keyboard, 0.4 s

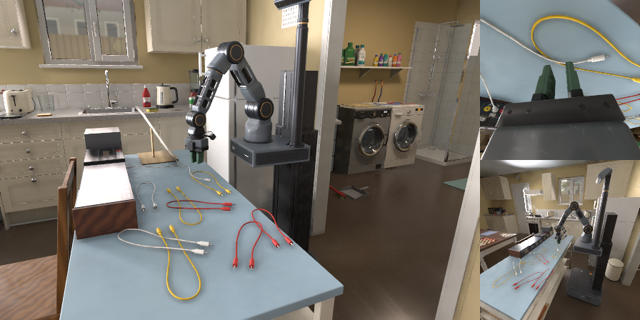R -193 391 1330, 0 100 1, 86 0 -51, 22. Base. Camera 472, 0 28 96, 100 -1 0

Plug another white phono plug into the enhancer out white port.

> d19 f3 s23 q38
